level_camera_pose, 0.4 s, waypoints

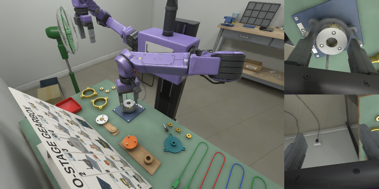R -313 259 815, 0 100 0, 75 0 -66, 94. L -52 442 472, 0 100 0, -95 0 -32, 62. Camera 501, 2 64 77, 100 -3 0
R422565454500600500575500434094 L487610368500600500405500468062

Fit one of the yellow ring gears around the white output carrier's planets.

L487609368500600500405500469068
